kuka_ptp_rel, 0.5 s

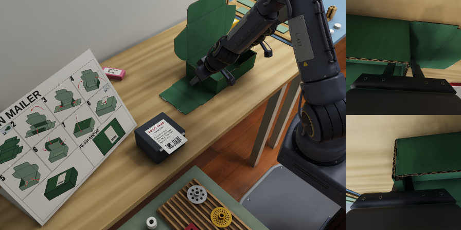R joints -41 56 -35 105 -3 3 23, 547 -88 22, 49 0 -87, 1 100 0, 9. L joints -34 53 -36 109 -45 -3 57, 552 147 21, 51 0 -86, 0 100 0, 41. Torso joints 492. Base. Camera -30 830 808, 49 -46 -74, -69 -72 0

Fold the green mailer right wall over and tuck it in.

R: PTP_REL {A1 -0.07, A2 -0.11, A3 -0.04, A4 0.06, A5 0.01, A6 0.06, A7 -0.03}
R: GRIP(0.0)
L: PTP_REL {A1 8.96, A2 -15.96, A3 14.67, A4 0.41, A5 -1.38, A6 16.85, A7 -8.70}
L: GRIP(67.8)
